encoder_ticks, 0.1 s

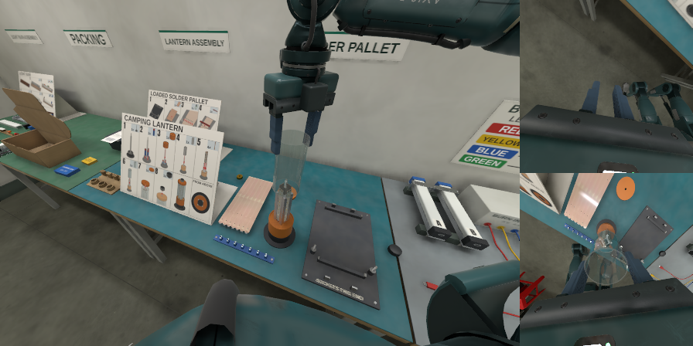R joints 128 36 -101 103 -57 95 51, 396 -132 1104, -1 1 -100, 24 -97 -1, 65. L joints 141 101 -118 117 -89 104 8, 332 460 996, 17 -4 -98, -17 -98 1, 25. Torso joints 342. Base. Camera 113 -15 1279, 75 -14 -64, -18 -98 0
3507,2462,896,3222,1400,3126,2630,65,3654,3198,705,3378,1039,3232,2142,25,342,0,0,2048

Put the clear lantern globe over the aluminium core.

3472,2474,879,3266,1362,3082,2648,61,3654,3198,705,3378,1039,3232,2143,25,342,0,0,2048
